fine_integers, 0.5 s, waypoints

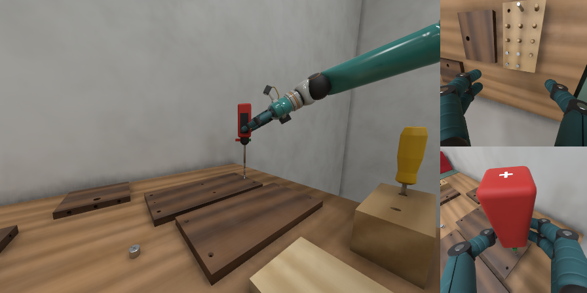R 530 -401 189, 63 58 -51, 67 -74 -1, 35, tips 0 -27 145, 12 25 146, -12 25 146. L 578 339 129, 1 -33 -94, 0 94 -33, 101, tips 0 59 145, 12 -58 147, -12 -58 147. Base. Camera 172 -52 197, 82 -56 -14, -56 -83 0
52953,-40113,18929,-22971,-8762,-12952,3513,0,-2702,14536,1151,2498,14571,-1152,2543,14579,57815,33930,12882,-90,30899,-5235,10070,0,5940,14539,1151,-5840,14675,-1151,-5840,14675,0,0,0

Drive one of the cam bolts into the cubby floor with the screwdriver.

52910,-40185,17957,-23053,-8692,-12837,2045,0,907,12922,1151,-401,13372,-1151,-370,13385,57886,33876,12891,-90,30906,-5226,10042,0,5938,14599,1151,-5804,14618,-1151,-5804,14618,0,4,0
